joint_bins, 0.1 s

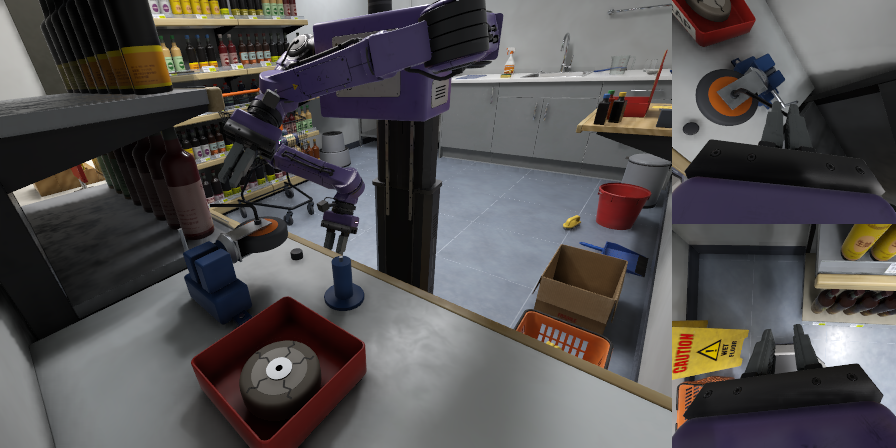R joints 48 20 64 107 -21 96 78, 306 -19 746, 50 2 -87, 11 -99 4, 28. L joints 93 17 78 102 8 98 108, 582 -8 1072, 79 6 -61, 44 -75 50, 10. Torso joints 841. Base. Camera 912 505 1252, -69 -57 -45, -60 79 -8

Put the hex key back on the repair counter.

128 128 128 128 128 128 128 76 125 124 119 131 101 142 155 56 128 128 128 128
